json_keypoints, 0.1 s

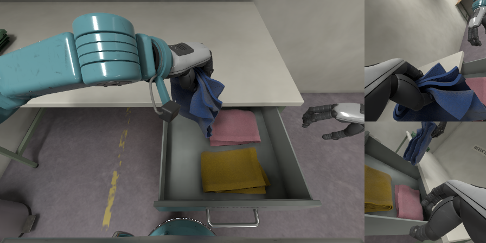R 418 -382 840, 13 20 -97, 52 82 24, 50, tips 15 15 125, 21 79 125, 4 80 125. L 458 -36 977, 23 -21 -95, -67 67 -32, 4, tips 17 -38 124, 24 -56 125, 5 -56 125. Base. Head 0 57. Camera 177 0 1255, 54 0 -84, 0 -100 0
{"right": {"points": [402.3, -406.7, 956.5, 399.6, -411.0, 831.6, 435.7, -353.9, 848.3], "thumb": [15.4, 14.6, 124.8], "index": [21.0, 78.8, 125.4], "middle": [4.3, 79.6, 125.3]}, "left": {"points": [430.1, -10.2, 1090.7, 450.2, -28.1, 973.1, 466.0, -43.8, 980.6], "thumb": [16.9, -37.5, 124.0], "index": [23.8, -56.2, 125.3], "middle": [4.5, -55.8, 125.0]}, "base": [0.0, 0.0, 0.000], "head": [0.000, 0.998]}

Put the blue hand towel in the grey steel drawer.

{"right": {"points": [402.2, -406.8, 956.4, 399.5, -411.3, 831.5, 435.8, -353.8, 848.3], "thumb": [15.5, 14.3, 124.8], "index": [21.0, 79.0, 125.4], "middle": [4.3, 79.8, 125.4]}, "left": {"points": [419.1, -9.4, 1083.7, 435.3, -27.5, 965.8, 447.4, -42.4, 971.5], "thumb": [19.0, -68.5, 109.1], "index": [19.5, -36.8, 116.4], "middle": [4.8, -46.3, 120.2]}, "base": [0.0, 0.2, 0.000]}
